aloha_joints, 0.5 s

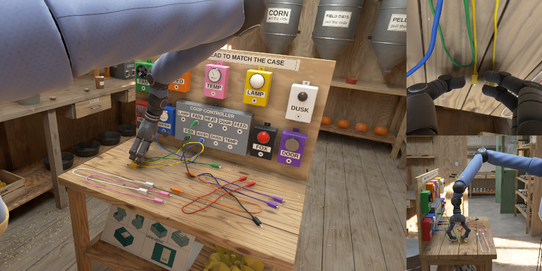R joints 105 18 -125 101 -43 16 -29, 722 47 26, -11 26 -96, -92 -39 -1, 33, tips 0 -28 159, 15 27 160, -15 27 160. Torso joints 719. Base. Camera -8 -684 542, 80 48 -37, 54 -84 8
[1.829, 0.322, -2.186, 1.764, -0.755, 0.282, -0.515, 0.22, 0.000, -0.028, 0.159, 0.015, 0.027, 0.160, -0.015, 0.027, 0.160, 0.719, 0.000, 0.000, 0.000]

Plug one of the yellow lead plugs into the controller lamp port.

[1.801, 0.311, -2.193, 1.739, -0.746, 0.273, -0.537, 0.12, 0.000, -0.022, 0.159, 0.015, 0.017, 0.160, -0.015, 0.018, 0.160, 0.719, 0.000, 0.000, 0.000]
